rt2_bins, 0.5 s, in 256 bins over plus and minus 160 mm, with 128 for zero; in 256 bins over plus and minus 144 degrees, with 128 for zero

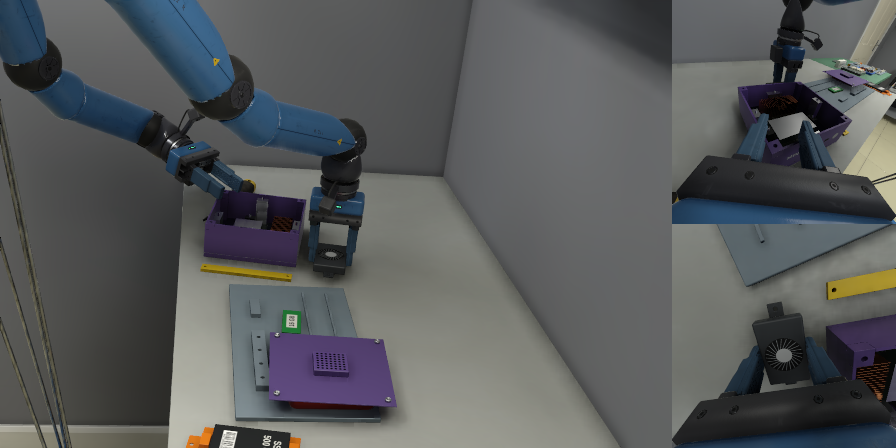R 604 -138 27, 0 0 -100, -75 66 0, 57. L 527 101 85, 26 -93 -26, -96 -27 -1, 44. Base. Camera -377 -1256 735, 61 69 -40, 78 -62 11

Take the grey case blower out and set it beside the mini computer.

0 128 128 119 128 128 128 127 128 128 128 128 128 128 135 128 128 128
